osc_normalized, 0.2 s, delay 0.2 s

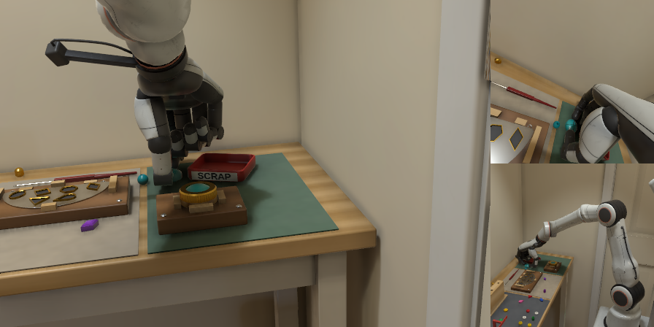R 655 -209 1, 1 0 -100, 99 -16 1, 13, tips 24 42 155, 25 91 157, 9 62 105, -14 57 94, -30 55 84. Camera -144 -270 289, 94 -5 -33, -8 -100 -6

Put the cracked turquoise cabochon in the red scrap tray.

[0.000, 0.000, 0.000, 0.000, 0.000, 0.000, 0.86, 0.000, -0.011, -0.005, -0.001, 0.005, -0.004, 0.000, 0.000, 0.000, 0.000, 0.000, 0.000, 0.000, 0.000, 0.000]
